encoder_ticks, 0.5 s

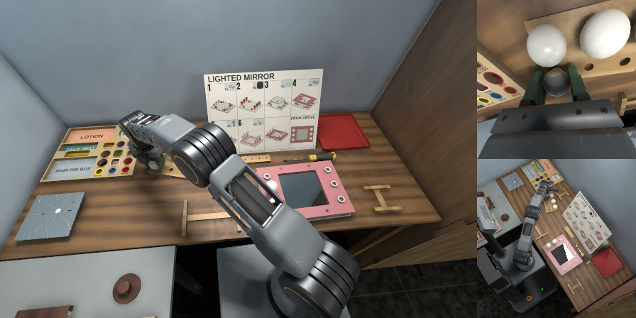R joints -42 58 59 1 63 59, 508 400 823, -1 1 -100, -30 -95 0, 41. Torso joints 435. Base. Head -7 53. Camera 14 157 1454, 60 -8 -80, -13 -99 0
1575,2713,2716,2055,2765,2719,41,435,0,0,2048,1963,2650

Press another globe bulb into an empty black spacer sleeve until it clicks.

1581,2665,2755,2055,2774,2713,33,435,0,0,2048,1963,2650
